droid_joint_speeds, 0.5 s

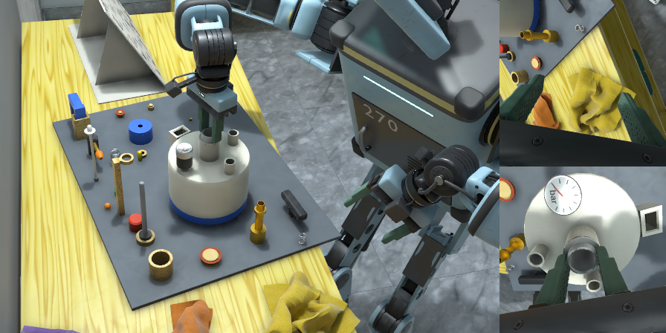R joints 135 62 -102 124 -78 90 65, 403 -276 1029, 1 0 -100, -7 -100 0, 34. L joints 111 58 -77 143 89 -66 106, 343 112 1031, 16 -50 -85, -27 81 -53, 90. Torso joints 434. Base. Camera 1127 541 1911, -54 -52 -67, -73 68 6

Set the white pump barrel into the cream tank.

[0.00, 0.00, 0.00, 0.01, -0.01, 0.00, 0.01, 0.56, 0.00, 0.00, 0.00, 0.00, 0.00, 0.00, 0.00, 0.18, 0.000, 0.000, 0.000, 0.000]
